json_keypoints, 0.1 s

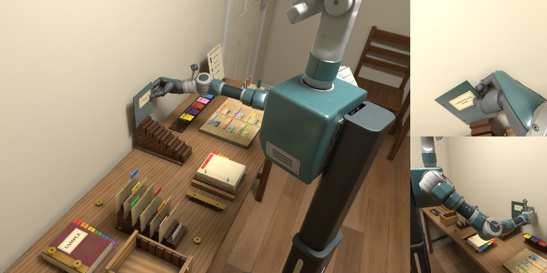R 708 -2 213, 2 95 -32, 99 2 12, 0, tips 14 39 124, 24 53 125, 6 53 124, -9 41 58, -21 41 53. Base. Camera -276 758 955, 53 -60 -60, -70 -71 9
{"arm": {"points": [705.8, -115.7, 251.5, 698.6, -2.2, 212.2, 718.4, -1.9, 214.5], "thumb": [14.3, 39.1, 123.6], "index": [23.5, 53.1, 125.0], "middle": [5.6, 53.4, 124.4], "ring": [-9.5, 41.0, 57.6], "little": [-21.4, 40.7, 52.8]}, "base": [0.0, 0.0, 0.000]}

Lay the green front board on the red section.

{"arm": {"points": [718.7, -117.1, 273.6, 693.1, -6.8, 232.6, 712.8, -3.6, 233.5], "thumb": [16.3, 51.1, 119.6], "index": [22.7, 48.3, 123.4], "middle": [5.3, 47.7, 121.7], "ring": [-10.5, 42.0, 56.6], "little": [-21.4, 41.7, 50.7]}}
